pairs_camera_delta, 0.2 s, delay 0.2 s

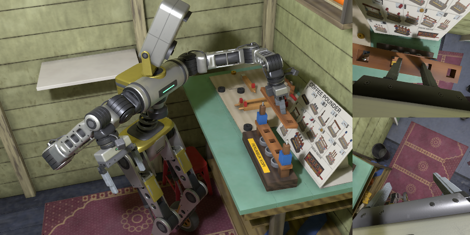R -148 186 1164, 39 88 28, -62 48 -62, 110. L 431 -39 1557, 27 82 50, 9 49 -86, 48. Base. Camera 1162, -7 -82 -57

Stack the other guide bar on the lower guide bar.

R: position x=+0 y=-1 z=+0 | L: position x=-19 y=+33 z=-26 rotation rx=+4.9 ry=+2.1 rz=-8.2 grip=-10 | base forward=+0 left=+0 turn_left=+0.0
